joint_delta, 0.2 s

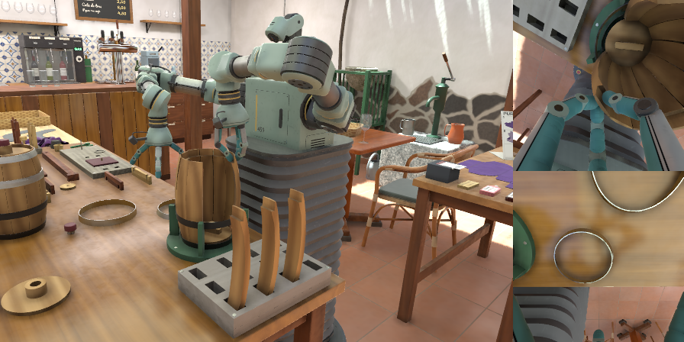R joints 105 52 -107 127 -115 96 -15, 391 -231 150, -1 0 -100, -50 -87 0, 142, tips 0 -108 127, 96 55 129, -95 55 129. L joints 117 28 -96 126 -92 102 33, 323 97 262, -11 6 -99, 86 -49 -12, 4, tips 0 14 147, 5 -5 145, -6 -5 145. Torso joints 373. Base. Camera 966 925 545, -63 -72 -30, -76 65 3

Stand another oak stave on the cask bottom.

R500500500499500500499500t500499499i500500500m499500499 L499500499500500500499496t500491494i495505494m505505494
